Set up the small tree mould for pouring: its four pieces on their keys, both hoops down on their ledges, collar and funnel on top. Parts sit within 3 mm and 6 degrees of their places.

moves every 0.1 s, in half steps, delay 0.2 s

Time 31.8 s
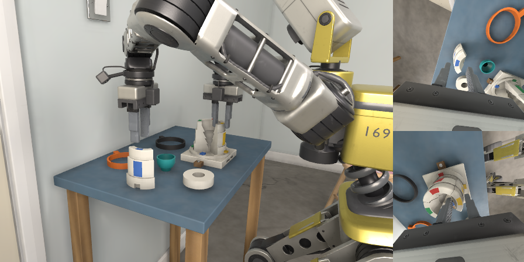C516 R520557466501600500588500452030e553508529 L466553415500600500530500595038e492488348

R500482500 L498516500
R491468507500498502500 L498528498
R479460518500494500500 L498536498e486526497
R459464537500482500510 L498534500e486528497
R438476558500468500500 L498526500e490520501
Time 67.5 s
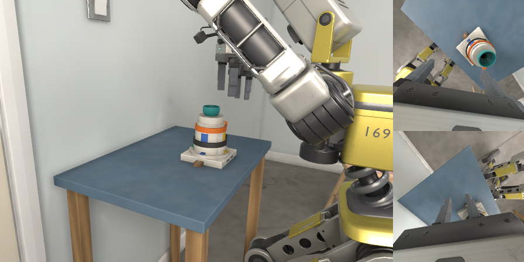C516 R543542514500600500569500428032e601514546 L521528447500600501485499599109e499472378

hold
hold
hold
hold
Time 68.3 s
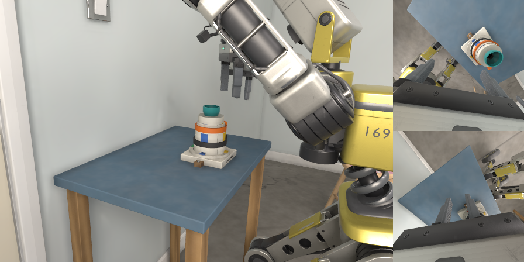C516 R543542514500600500569500428032e601514546 L522528444500600500485500599109e499472375

hold
hold
hold
hold
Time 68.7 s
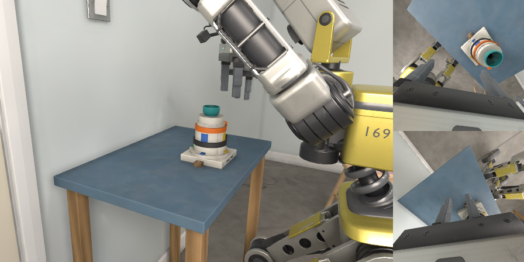C516 R543542514500600500569500428032e601514546 L522528444500600500485500599109e499472376

done
